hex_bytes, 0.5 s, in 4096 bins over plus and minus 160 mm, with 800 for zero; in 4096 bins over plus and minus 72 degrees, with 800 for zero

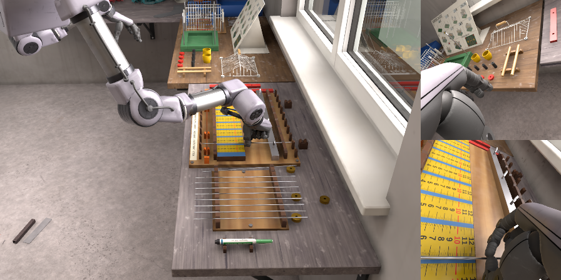R 123 724 1117, -10 100 2, 48 3 88, 0, tips 15 38 108, 21 51 110, 5 44 66, -12 41 59, -27 39 54. L -368 553 1679, 0 100 0, -76 0 -64, 96, tips 15 12 123, 26 -105 124, 5 -106 125, -16 -106 122, -40 -102 103. Base. Camera 743, -1 53 85, 100 1 0

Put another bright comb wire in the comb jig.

800800800800800800F2080A7AD80380E86C8038007F38497FE7F683C8007F3825800800800800800800000800800800800800800800800800800800800800800800800800800
